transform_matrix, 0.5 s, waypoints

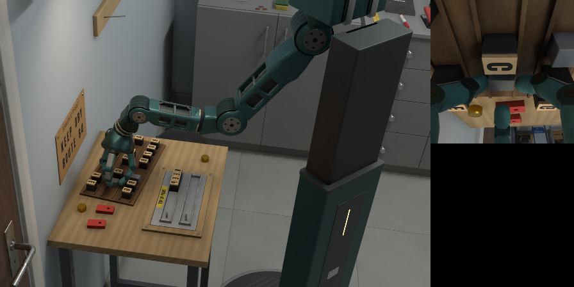R 347 467 38, -27 35 -90, -96 -18 22, 33, tips 0 -25 153, 21 12 153, -21 12 153. Base. Camera -946 1174 1239, 62 -53 -58, -61 -79 7
matrix: 0.083 -0.958 -0.273 0.347 -0.921 -0.179 0.347 0.467 -0.382 0.223 -0.897 0.038; gripper: 0.033; thumb: 0.000 -0.025 0.153; index: 0.021 0.012 0.153; middle: -0.021 0.012 0.153
base: 0.000 0.000 0.000

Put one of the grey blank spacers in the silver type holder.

matrix: 0.083 -0.959 -0.273 0.348 -0.921 -0.178 0.348 0.467 -0.382 0.222 -0.897 0.037; gripper: 0.010; thumb: 0.000 -0.015 0.149; index: 0.009 0.005 0.147; middle: -0.009 0.005 0.147
